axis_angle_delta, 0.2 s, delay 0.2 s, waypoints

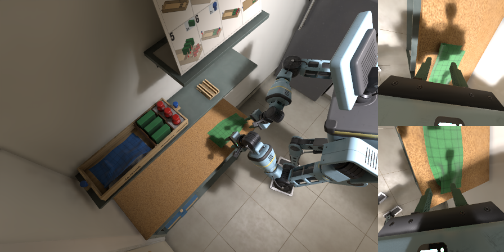R 492 72 797, 49 1 -87, 83 -30 47, 46. L 550 240 796, 46 -11 -88, 84 -28 47, 46. Base. Camera 521 746 1978, 23 -38 -90, -90 -43 -4

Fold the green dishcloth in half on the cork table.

right position: 0.0 0.0 0.0; rotation: -0.50 -0.85 -0.17 0.1
left position: 0.1 0.0 -0.1; rotation: -0.47 -0.80 -0.38 0.1
base: 0.0 0.0 0.0
